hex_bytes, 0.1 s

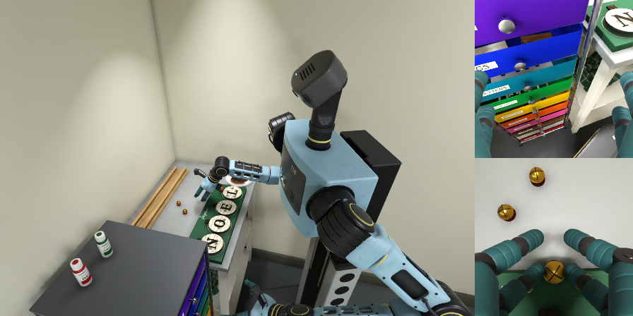R -171 867 947, -49 86 13, 26 0 97, 17, tips 19 -16 131, 19 16 131, -19 17 131, -19 -17 131. L 7 827 416, -71 52 48, 57 1 82, 112, tips 19 66 131, 19 -66 131, -19 -66 131, -19 66 131. Base. Camera 939, 0 57 82, 100 0 0

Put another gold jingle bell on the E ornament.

7847E77AE800800800D858008008008008008008008008008008008007FE8027FA800800800000800800800800800800800800800800800800800800800
